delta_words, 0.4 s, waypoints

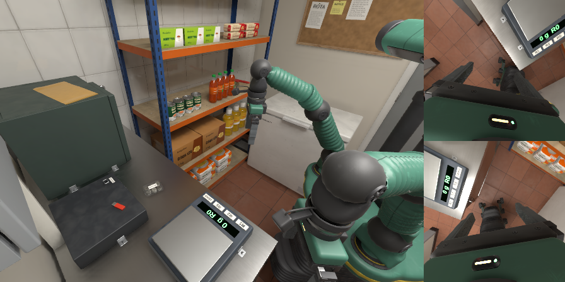R 176 434 681, 0 100 0, 6 0 100, 110. L 201 446 189, 0 100 0, 6 0 100, 110. Base. Camera 742, 2 58 82, 100 -4 0

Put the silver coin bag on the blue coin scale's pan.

R right 0 tipaway 0 L right 0 tipaway 0 B529441554
